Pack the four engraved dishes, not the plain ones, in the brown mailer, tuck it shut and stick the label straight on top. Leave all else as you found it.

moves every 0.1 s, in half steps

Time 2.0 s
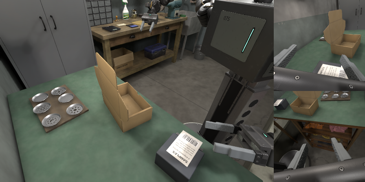C538 R514571516466562429410499543059e603512571 L547582309405507529530541586110e662613300

R483470575521530488500
R487478558516522490500
hold
R498500507
hold
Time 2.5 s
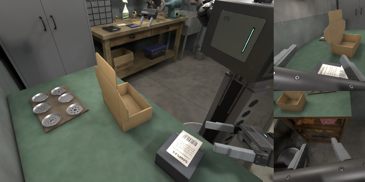C538 R512567526462569439416500554059e605505569 L547582309405507529530541586110e662613300

R500500500
B501500501
B504500509
B509500523
R497500497 L499502498 B516501539
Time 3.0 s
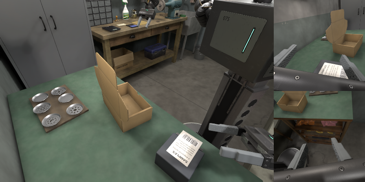C538 R506567520464569437413500550059e600505568 L550582305404507526526541587110e664613300

R493500494 B522501553
L498502494 B527501563
R496502495 B530502569
B532502574
R501500497 B532502575
